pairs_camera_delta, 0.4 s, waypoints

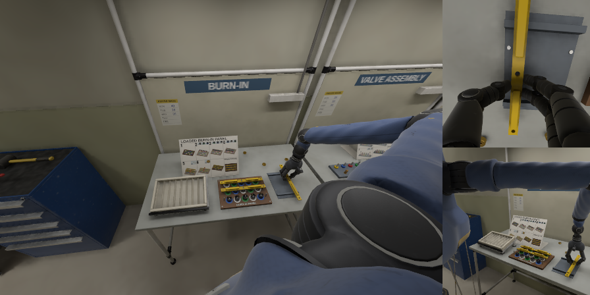R 481 213 1062, 0 77 64, -99 7 -9, 16, tips 0 -19 176, 15 20 178, -15 19 177. Base. Camera 888, 0 -77 -64

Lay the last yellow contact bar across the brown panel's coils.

position x=-37 y=-21 z=-41 rotation rx=-0.2 ry=-9.6 rz=-8.3 grip=-15 thumb thumb_x=+0 thumb_y=+16 thumb_z=-7 index index_x=+0 index_y=-13 index_z=-5 middle middle_x=+0 middle_y=-12 middle_z=-4 | base forward=+0 left=+0 turn_left=+0.0
